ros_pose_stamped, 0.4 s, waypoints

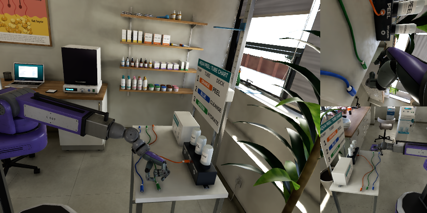R 541 -514 918, -25 -66 -71, 93 -36 1, 10, tips 17 27 104, 17 68 105, 6 36 87, -8 32 79, -18 32 70. Base. Camera 172 -1052 1523, 50 79 -37, 86 -50 9
pose: {position: {x: 0.5409, y: -0.5139, z: 0.9177}, orientation: {x: 0.761, y: 0.524, z: -0.314, w: 0.219}}
gripper: {position: 0.0103}
thumb: {thumb_x: 0.0173, thumb_y: 0.0269, thumb_z: 0.1036}
index: {index_x: 0.0175, index_y: 0.0683, index_z: 0.1050}
middle: {middle_x: 0.0063, middle_y: 0.0360, middle_z: 0.0869}
ring: {ring_x: -0.0084, ring_y: 0.0316, ring_z: 0.0787}
little: {little_x: -0.0178, little_y: 0.0322, little_z: 0.0702}
base: {forward: 0.0000, left: 0.0000, turn_left: 0.000}

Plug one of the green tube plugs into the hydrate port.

pose: {position: {x: 0.5442, y: -0.5164, z: 0.8800}, orientation: {x: 0.767, y: 0.515, z: -0.316, w: 0.216}}
gripper: {position: 0.0110}
thumb: {thumb_x: 0.0172, thumb_y: 0.0268, thumb_z: 0.1037}
index: {index_x: 0.0173, index_y: 0.0680, index_z: 0.1050}
middle: {middle_x: 0.0062, middle_y: 0.0361, middle_z: 0.0866}
ring: {ring_x: -0.0089, ring_y: 0.0315, ring_z: 0.0782}
little: {little_x: -0.0176, little_y: 0.0323, little_z: 0.0705}
